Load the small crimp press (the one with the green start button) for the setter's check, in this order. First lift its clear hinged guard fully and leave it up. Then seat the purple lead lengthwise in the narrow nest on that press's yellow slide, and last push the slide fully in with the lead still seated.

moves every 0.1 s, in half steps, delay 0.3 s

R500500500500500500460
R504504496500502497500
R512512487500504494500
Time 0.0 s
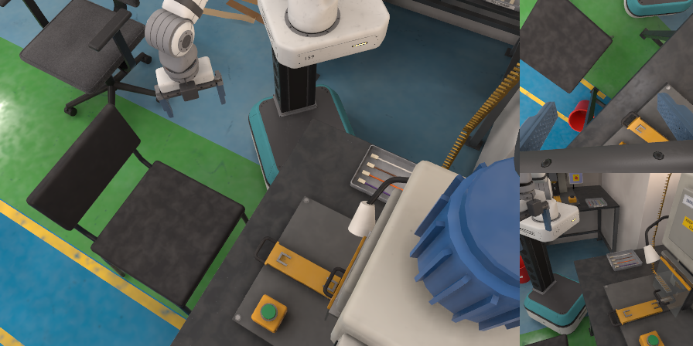C563 R447707398499600499597501526110e496618471

R524524473498508487500
R536538460497514482500
R546548448497518476500
R553556440497520470500
R556558434495522469500
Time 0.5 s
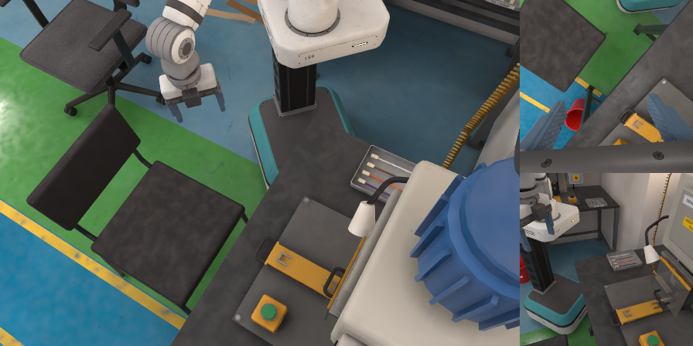C563 R451710394505600498598495522084e495619469

R556560434495524469500
R557558433495522469500
R558558434495522469500
R557558433495522469500
R557556433495524469500
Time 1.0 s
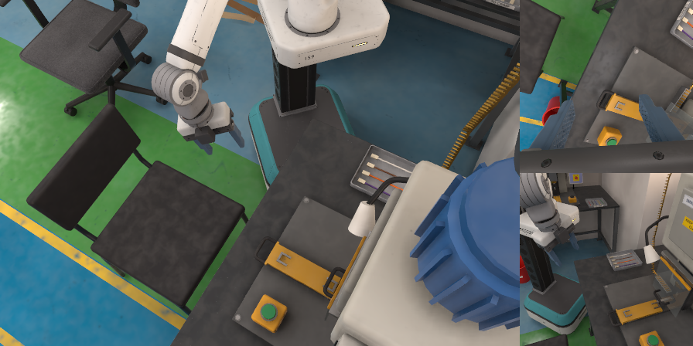C563 R464724378529595492596471504070e489627456

R555556432495524469500
R555556432495524469500
R554556433495522469500
R554556433495522469500
R555556432495522469500
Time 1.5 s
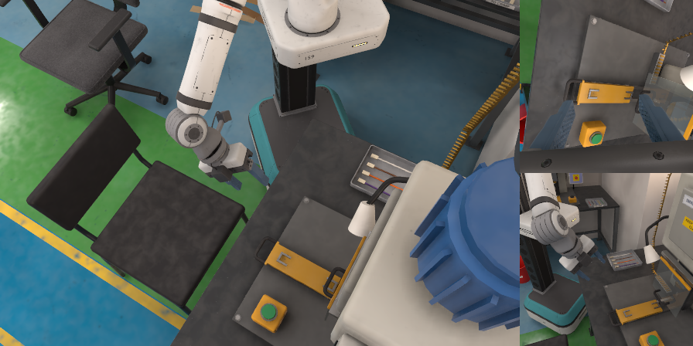C563 R479739361551584481584447488070e485639443

R554556430495524469500
R550552435494522471500
R545546441494520473500
R535536454494516479500
R525526466498512485500
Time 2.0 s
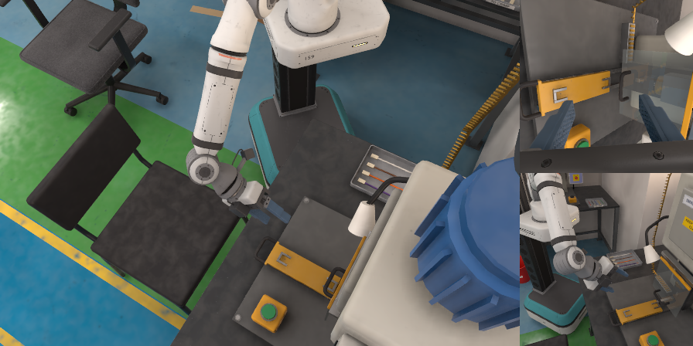C563 R492753343567567467563426475070e483655430

R514514481498508490500
hold
hold
hold
R501502499500500500460
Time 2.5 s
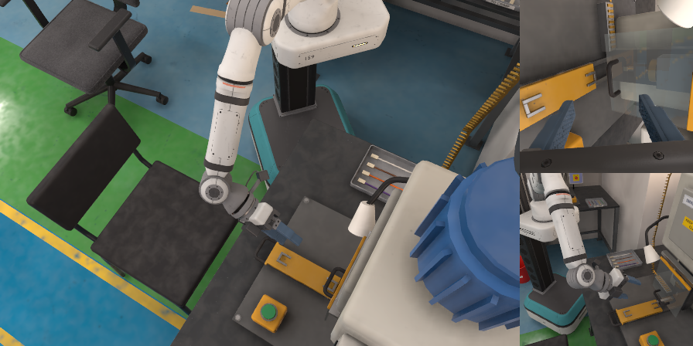C563 R499761334572556458548417472070e484666422

R507506493500500500460
R515514486499500499460
R528524474497500495460
R540534464495500493466
R552544453495500490500
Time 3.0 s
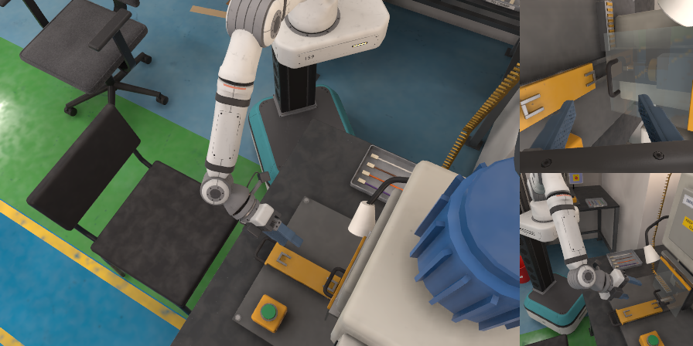C563 R500761333572556458548417472064e484667422

R556548448494500489500
R555546453494500489500
R550540459495500493500
R549534466
R545528470499502499500
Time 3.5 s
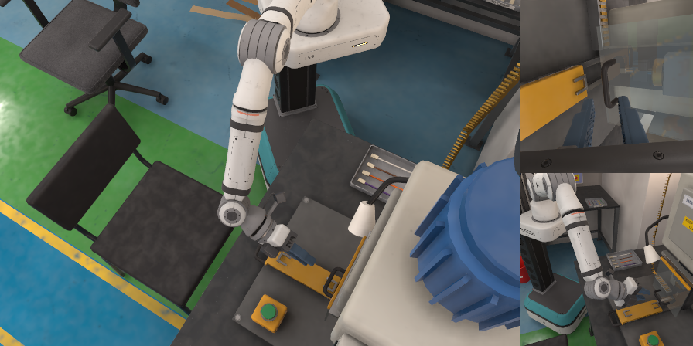C563 R512772323576548456542412475026e488679415

R536522478
R525514484
R512506492
hold
hold
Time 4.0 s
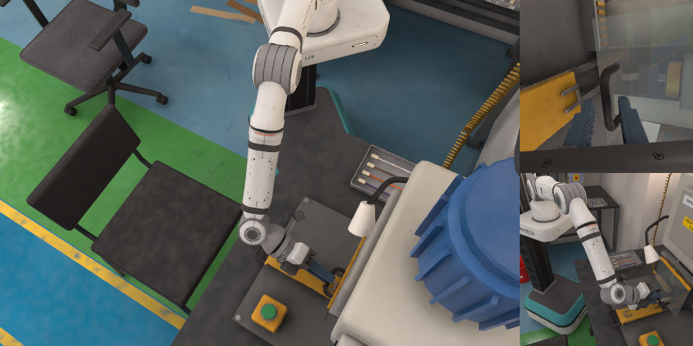C563 R523779315577546455539411477026e494692410

R499500501500500500474
R500500500
hold
hold
hold
